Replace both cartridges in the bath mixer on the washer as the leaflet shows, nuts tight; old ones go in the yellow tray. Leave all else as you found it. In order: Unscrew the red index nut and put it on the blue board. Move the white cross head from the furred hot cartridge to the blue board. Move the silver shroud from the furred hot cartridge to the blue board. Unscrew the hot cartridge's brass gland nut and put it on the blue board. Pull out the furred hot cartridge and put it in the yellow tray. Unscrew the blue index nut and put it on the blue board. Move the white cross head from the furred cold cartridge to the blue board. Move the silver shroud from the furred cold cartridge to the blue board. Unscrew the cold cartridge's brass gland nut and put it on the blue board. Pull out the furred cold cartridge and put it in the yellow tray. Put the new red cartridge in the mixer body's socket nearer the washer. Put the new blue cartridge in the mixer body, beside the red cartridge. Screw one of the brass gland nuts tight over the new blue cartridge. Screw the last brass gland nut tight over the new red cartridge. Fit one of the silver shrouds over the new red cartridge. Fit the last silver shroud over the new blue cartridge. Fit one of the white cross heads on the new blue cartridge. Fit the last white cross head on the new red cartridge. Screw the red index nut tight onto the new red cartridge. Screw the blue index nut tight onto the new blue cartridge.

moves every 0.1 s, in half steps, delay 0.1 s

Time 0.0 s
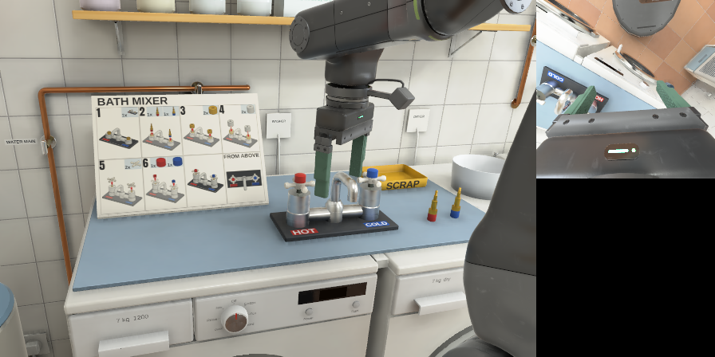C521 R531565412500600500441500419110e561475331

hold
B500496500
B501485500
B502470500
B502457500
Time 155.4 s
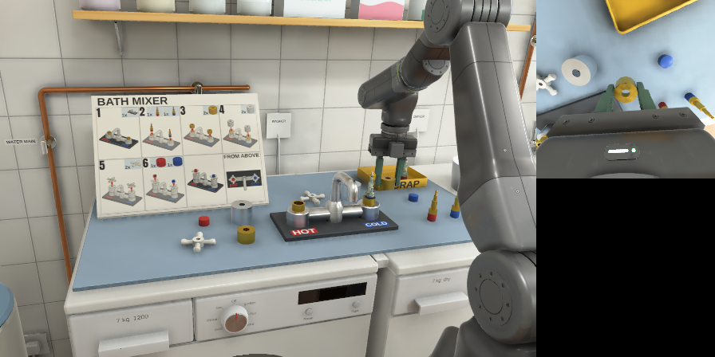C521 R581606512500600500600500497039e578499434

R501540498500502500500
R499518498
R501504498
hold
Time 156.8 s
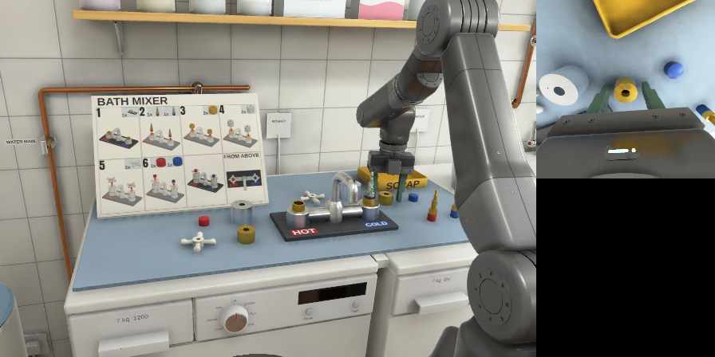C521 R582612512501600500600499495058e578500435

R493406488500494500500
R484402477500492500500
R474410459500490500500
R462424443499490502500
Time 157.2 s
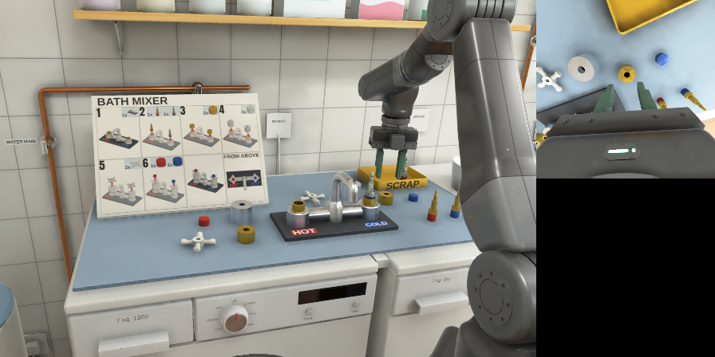C521 R579592509501600500600499500036e578491423

R453440430499490502500
R451460425500488500500
R453480426500488500500
R460494436498490499500
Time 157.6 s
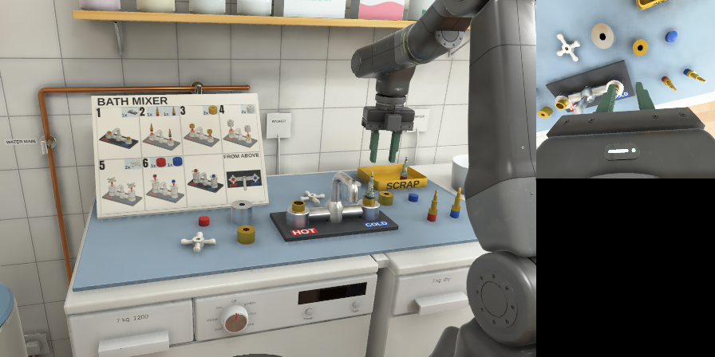C521 R569581494500600501600500508036e576484407

R470502454498492499500
R481504472500494500500
R493502488
hold
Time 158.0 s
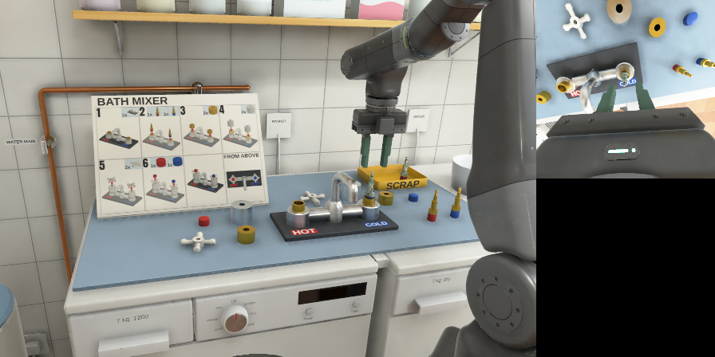C521 R563581485501600500599499514036e576482403

hold
R501520498
R499540498
R499550498
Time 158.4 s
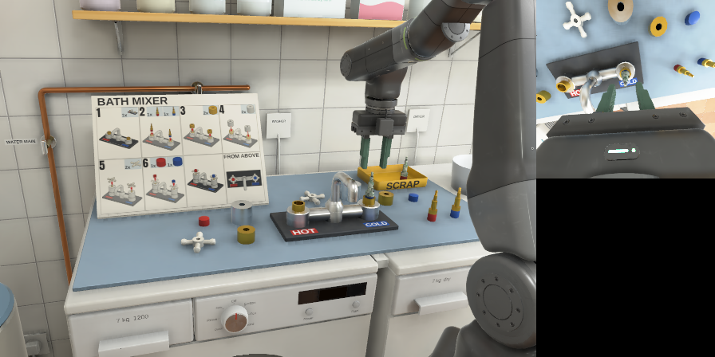C521 R563584485501600500599500514036e575483405

R501550498
R501544498
R501532498
R499516498
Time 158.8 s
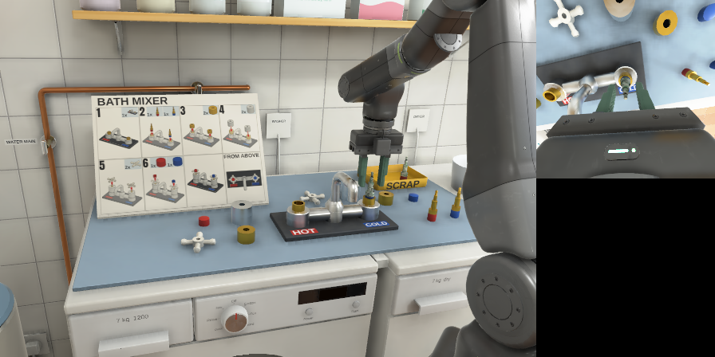C521 R563595485501600500599499514036e573485409

hold
hold
R501498496499500502464
hold
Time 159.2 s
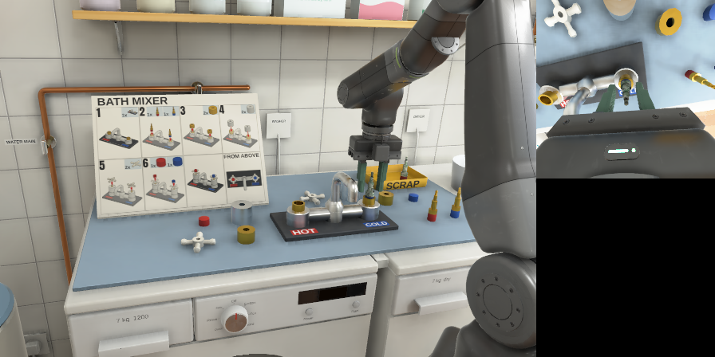C521 R563596485500600500599500514036e573485410

R501498498
hold
hold
hold
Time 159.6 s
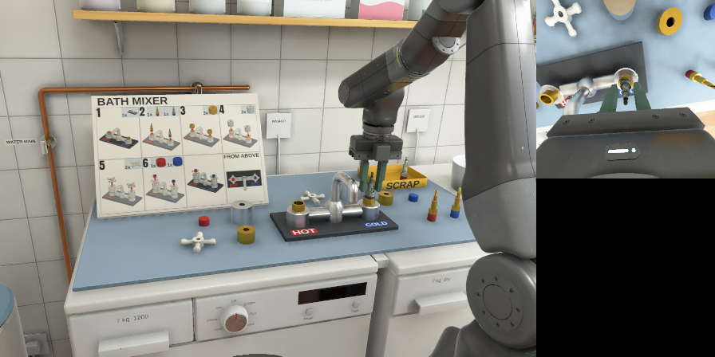C521 R563596485500600500599500514013e573485410

hold
hold
R501488498
R501476498
R501468498
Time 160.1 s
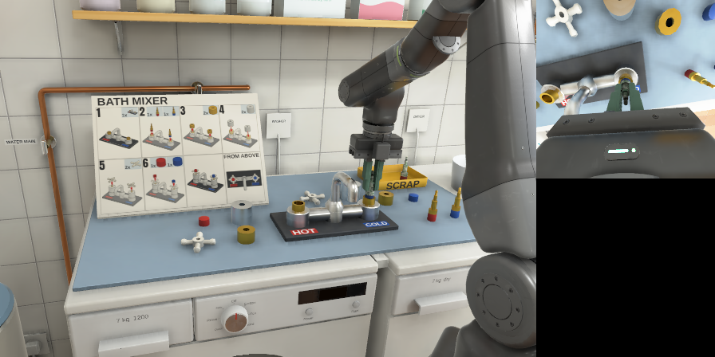C521 R563594485500600500599500514012e574484408

R502466501
R511470520500504500500
R520476545500506500500
R530490571500508500500
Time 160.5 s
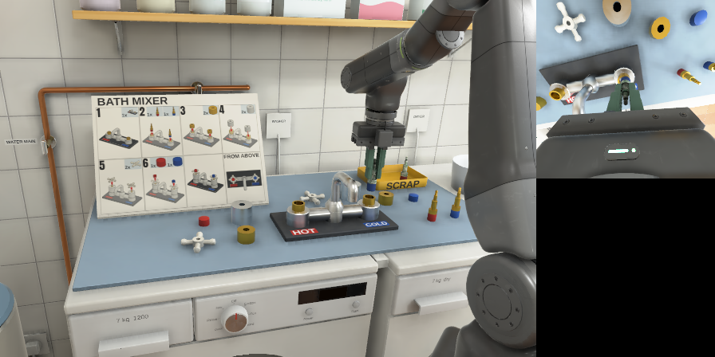C521 R566588490500600499599501512012e575485410

R539500588501510498500
R544508594501512498500
R542510593502512501500
R542512593502512501500
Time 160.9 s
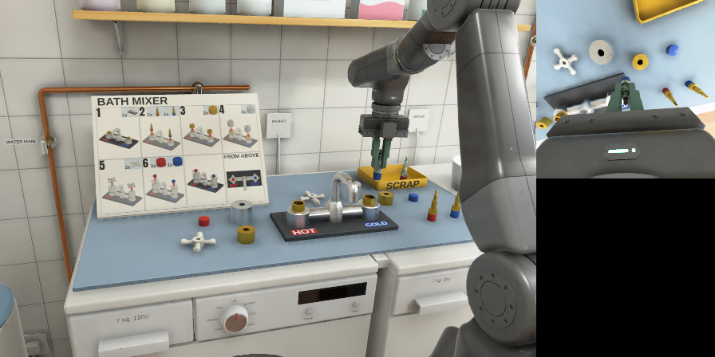C521 R575589511500600499600500503012e576494426

R542514593502512501500
R542518593502510501500
R540518591502510499500
R537518581501510498500
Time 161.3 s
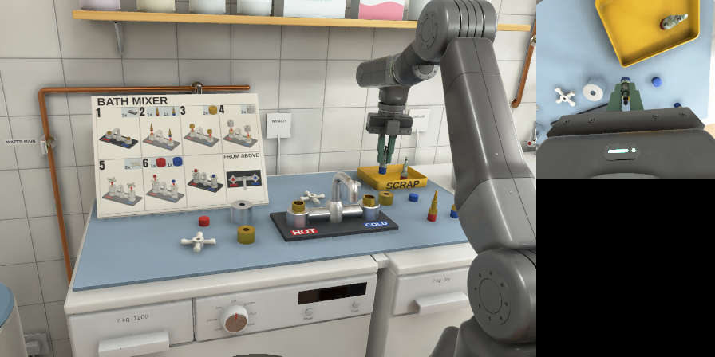C521 R584593532500600500600500495012e579508444

R533518572500510500500
R526516555502508501500
R519512537502506501500
R508504515
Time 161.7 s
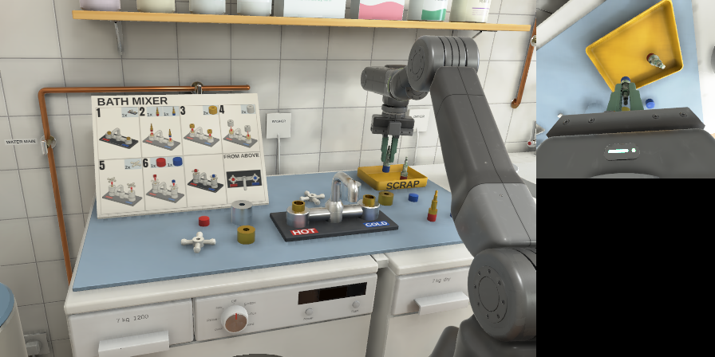C521 R590597546500600499599500488012e581521455

R501500502
hold
hold
R501520498
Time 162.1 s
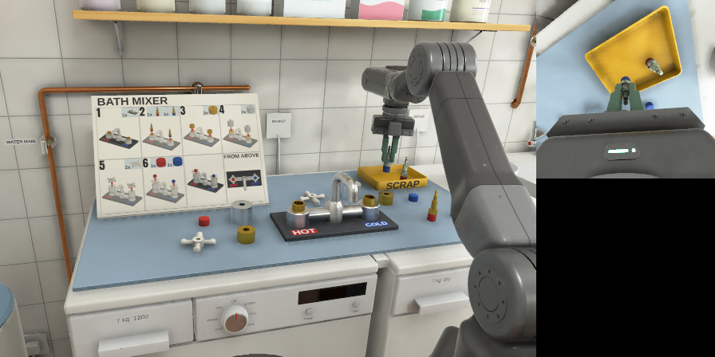C521 R590597546500600500599500488012e581521455

R501540498501502498500
R501542498
R499530498502500501500
R501516496
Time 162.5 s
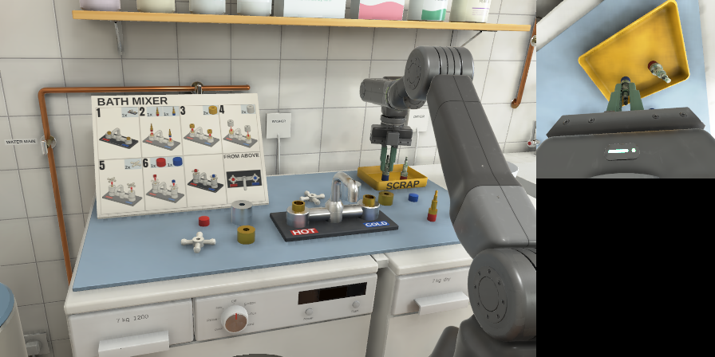C521 R590606546500600500599500487012e581524457

hold
hold
hold
R501500498500500500524
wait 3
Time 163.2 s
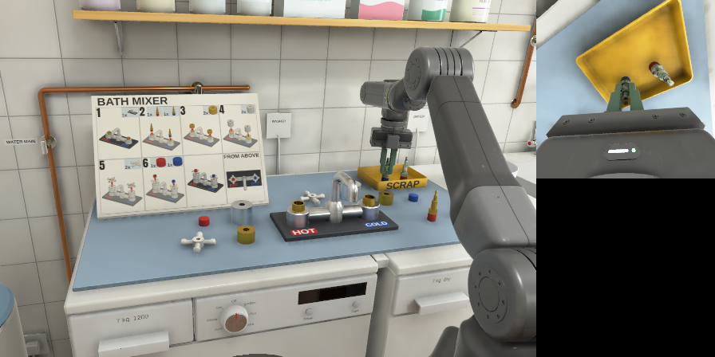C521 R590607546500600500599500487018e581524457

hold
hold
R499482496
R499458496
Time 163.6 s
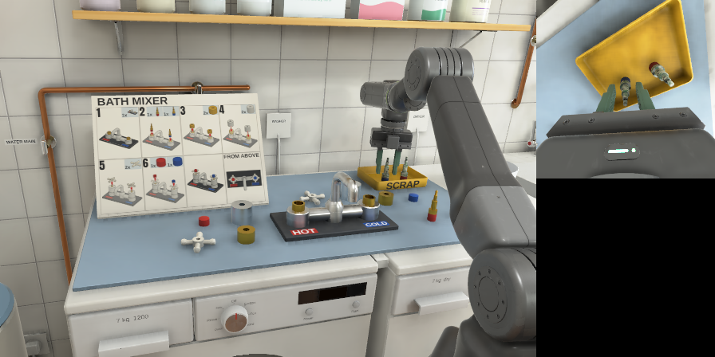C521 R590606546500600500599500487036e581523457

R501440498
R501434498
R503446488
R506462473
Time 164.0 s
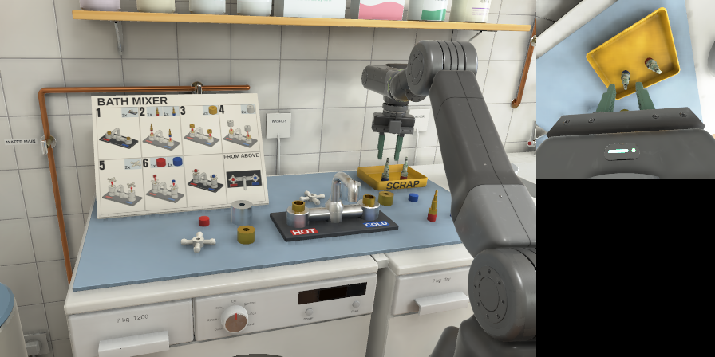C521 R590593546500600500599500487036e581519454

R513476448500502500500
R518486422
R523490407500504500500
R522494400
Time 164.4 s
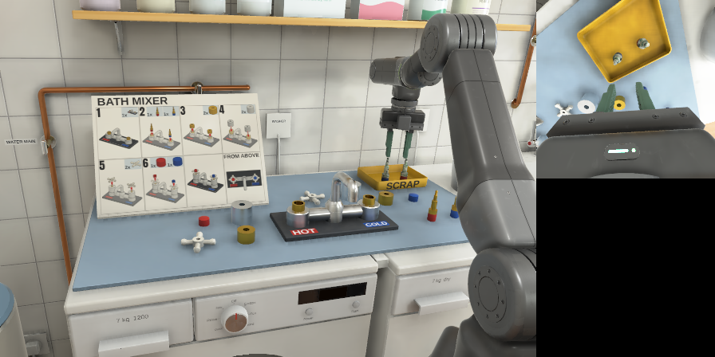C521 R594590530500600500599500486036e584505442

R522496400498504499500
R524498403
R524500403500502500500
R522500402500504500500
